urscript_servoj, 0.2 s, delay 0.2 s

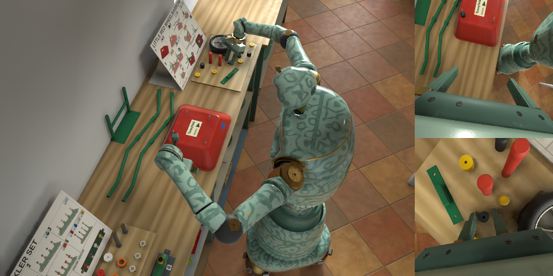R joints 93 71 -98 54 -87 85 -105, 512 -586 843, 18 29 -94, 83 -56 -1, 34. L joints 129 65 -94 99 -92 114 -89, 469 290 1107, 0 -43 -90, -100 1 0, 110. Torso joints 251. Base. Camera 139 1039 2391, 17 -57 -80, -96 -29 0
servoj([1.6299, 1.2471, -1.7130, 0.9365, -1.5155, 1.4846, -1.8262]) # right
rq_move(176) # right
servoj([2.2473, 1.1423, -1.6455, 1.7274, -1.6101, 1.9838, -1.5468]) # left
rq_move(0) # left
set_torso([0.251])
set_base([0.000, 0.000, 0.0000])

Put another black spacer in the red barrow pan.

servoj([1.6309, 1.2575, -1.7094, 0.9508, -1.5145, 1.4761, -1.8201]) # right
rq_move(254) # right
set_base([0.000, 0.000, 0.0001])
